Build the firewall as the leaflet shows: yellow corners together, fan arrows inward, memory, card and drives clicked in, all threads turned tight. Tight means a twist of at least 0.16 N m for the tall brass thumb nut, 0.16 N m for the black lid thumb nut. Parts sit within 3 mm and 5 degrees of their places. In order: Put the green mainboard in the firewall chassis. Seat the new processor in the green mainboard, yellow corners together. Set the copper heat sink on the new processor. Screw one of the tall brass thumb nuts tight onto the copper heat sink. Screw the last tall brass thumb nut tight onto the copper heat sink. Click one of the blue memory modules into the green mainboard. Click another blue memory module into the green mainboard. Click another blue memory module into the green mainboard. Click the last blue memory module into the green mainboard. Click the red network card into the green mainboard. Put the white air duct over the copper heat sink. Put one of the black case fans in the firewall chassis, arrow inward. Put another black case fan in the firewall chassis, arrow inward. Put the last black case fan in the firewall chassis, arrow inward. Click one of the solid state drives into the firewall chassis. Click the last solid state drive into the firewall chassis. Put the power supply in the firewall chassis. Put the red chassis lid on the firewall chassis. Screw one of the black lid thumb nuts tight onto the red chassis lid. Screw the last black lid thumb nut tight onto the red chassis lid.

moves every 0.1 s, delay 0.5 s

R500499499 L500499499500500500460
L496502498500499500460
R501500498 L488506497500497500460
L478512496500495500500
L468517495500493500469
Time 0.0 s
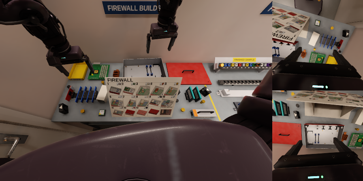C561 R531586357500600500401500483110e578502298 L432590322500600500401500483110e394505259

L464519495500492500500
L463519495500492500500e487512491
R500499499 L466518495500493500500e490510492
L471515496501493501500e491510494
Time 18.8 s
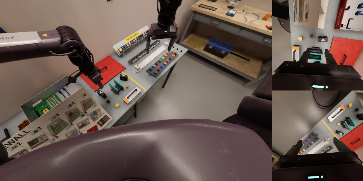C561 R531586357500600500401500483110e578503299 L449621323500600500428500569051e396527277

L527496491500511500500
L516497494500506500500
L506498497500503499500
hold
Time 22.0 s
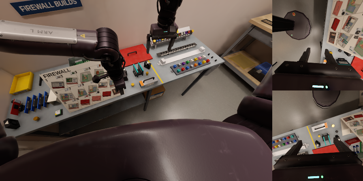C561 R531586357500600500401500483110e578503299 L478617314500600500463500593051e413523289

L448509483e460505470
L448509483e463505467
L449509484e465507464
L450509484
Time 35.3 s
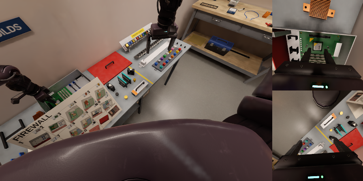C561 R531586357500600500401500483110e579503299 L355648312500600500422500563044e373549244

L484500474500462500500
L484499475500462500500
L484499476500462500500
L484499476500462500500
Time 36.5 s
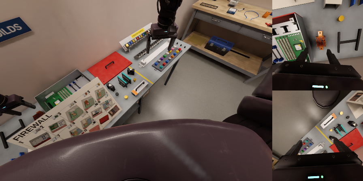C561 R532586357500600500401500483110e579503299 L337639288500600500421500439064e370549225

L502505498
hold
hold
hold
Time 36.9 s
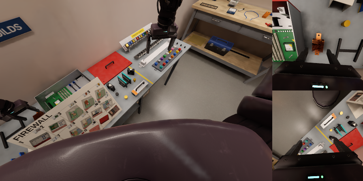C561 R532586357500600500401500483110e579503299 L335653285500600500429500429064e370551228

L501499500
hold
L501503499
L500511498
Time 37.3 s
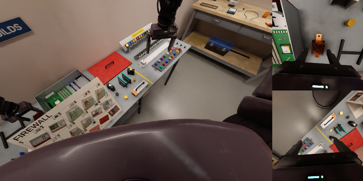C561 R532586357500600500401500483110e579503299 L335656285500600500429500429064e370551229

L500516498
L501517499
L501513499
L501505499
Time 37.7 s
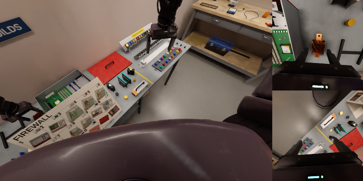C561 R532586357500600500401500483110e579503299 L335656286500600500429500430064e370551229

hold
hold
L501498499500499501478
hold
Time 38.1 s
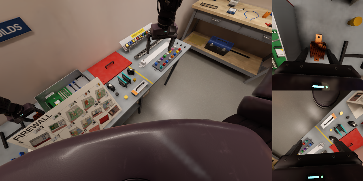C561 R532586357500600500401500483110e579503299 L335664285500600500429500430064e371554232

L501499499500500500500
hold
hold
hold
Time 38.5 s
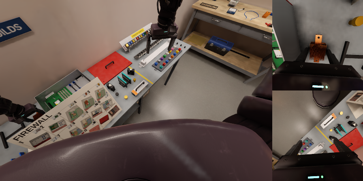C561 R532586357500600500401500483110e579503299 L335664285500600500429500429064e371554232

L502494499
L502485499500500500504
L501471500
L502458499
L502452499
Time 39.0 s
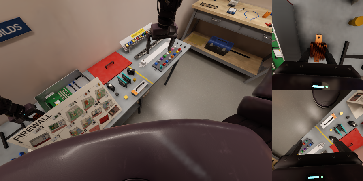C561 R532586357500600500401500483110e579503299 L335664285500600500429500429050e371554232

L502452499
L506459505
L512468515500499500500
L520480527500497500500
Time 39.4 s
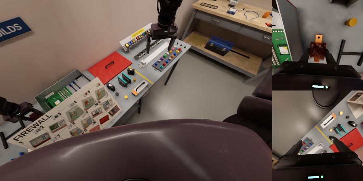C561 R532586357500600500401500483110e579503299 L335653285500600500429500429050e371551227

L529491537500496500500
Re497501502 L534497542500496500500e503495535
L534499542500496500500e505495538
L528506535501496500500e505499533
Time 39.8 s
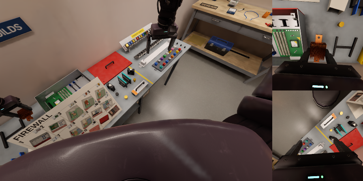C561 R532586358500600500401500483110e579503299 L337636288500600500430500429050e370549225

L519520521
L509529509500499500500
L503532502
L501527499
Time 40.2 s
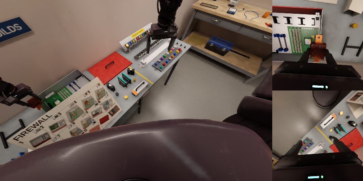C561 R532586357500600500401500483110e579503299 L350634306500600500434500424050e371547237

L501517499
L502507499
hold
hold
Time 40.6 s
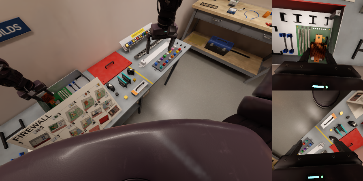C561 R531586357500600500401500483110e579503299 L355646312500600500436500423050e373550245

hold
hold
L501498499
hold
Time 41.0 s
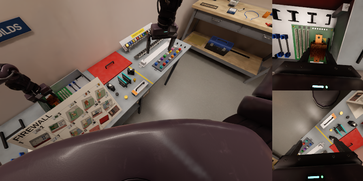C561 R532586357500600500401500483110e579503299 L355652312500600500436500423050e373552246

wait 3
L501500498
L501503498
L501505499500499500500
L501506499
L502509499
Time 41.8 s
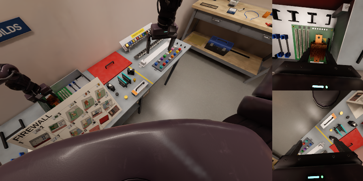C561 R532586357500600500401500483110e579503299 L355651312500600500436500423050e373552246

L502511499
L501511499
L501508499
L502503499
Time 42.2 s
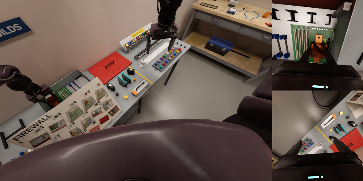C561 R532586357500600500401500483110e579503299 L355654312500600500437500422050e374553247

hold
hold
hold
L501501498500500500510
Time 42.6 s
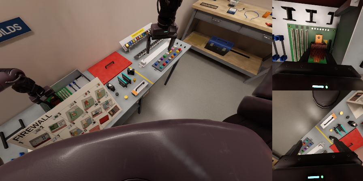C561 R532586357500600500401500483110e579503299 L355659312500600500437500422050e375555249

L501501498500500500508
hold
L501500499
L501494499
L501485499
L501475499
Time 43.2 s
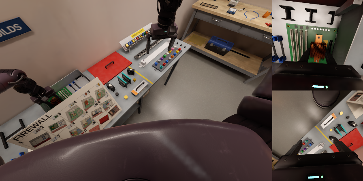C561 R531586357500600500401500483110e579503299 L355660312500600500437500422050e374556249

L502466499e498486496
L501460499501501500500
L501459499500502500500
L498458499500505500478
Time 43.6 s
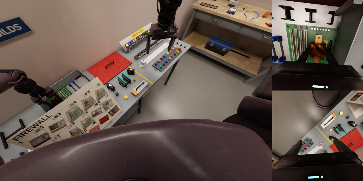C561 R531586357500600500401500483110e579503299 L355659312500600499437500422058e374555248

Re496501503 L496455500500510500500e501482502
L494456500499513500500e502478504
L493460501500513500500e504477508
L494469499500511500500e504482508
